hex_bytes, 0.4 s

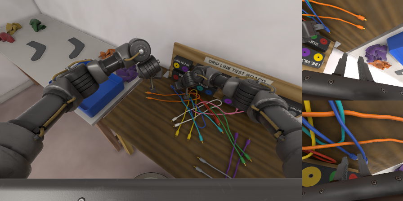R 187 683 597, -13 87 47, -96 0 -28, 25. L 1 506 526, 4 81 59, -100 0 7, 28. Base. Head 0 54. Camera 724, 0 81 58, 100 0 0

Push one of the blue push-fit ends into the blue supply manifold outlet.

90792F7C6800800800DE8800800800800800800BF3800800800800800
